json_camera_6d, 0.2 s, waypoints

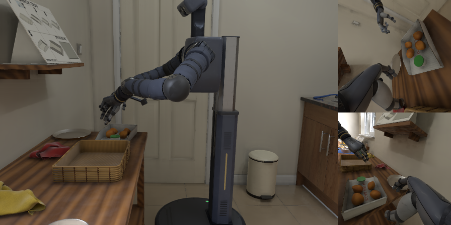R -307 -33 1645, 6 94 -33, -77 -17 -62, 61, tips 15 9 125, 23 84 125, 6 84 125, -10 40 66, -21 39 59. L -300 35 1286, -53 85 3, 37 26 -89, 62, tips 15 -8 124, 24 -85 125, 6 -85 125, -10 -41 66, -22 -40 59. Base. Camera 430, 1 -98 -20
{"right": {"position": [-0.307, -0.033, 1.645], "rotation": [0.636, -0.295, -0.713, -0.769, -0.169, -0.616], "gripper": 0.061, "thumb": [0.015, 0.009, 0.125], "index": [0.023, 0.084, 0.125], "middle": [0.006, 0.084, 0.125], "ring": [-0.010, 0.040, 0.066], "little": [-0.021, 0.039, 0.059]}, "left": {"position": [-0.300, 0.035, 1.286], "rotation": [0.765, 0.459, 0.452, 0.372, 0.258, -0.892], "gripper": 0.062, "thumb": [0.015, -0.008, 0.124], "index": [0.024, -0.085, 0.125], "middle": [0.006, -0.085, 0.125], "ring": [-0.010, -0.041, 0.066], "little": [-0.022, -0.040, 0.059]}, "base": [0.000, 0.000, 0.000]}

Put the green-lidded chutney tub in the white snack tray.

{"done": true}
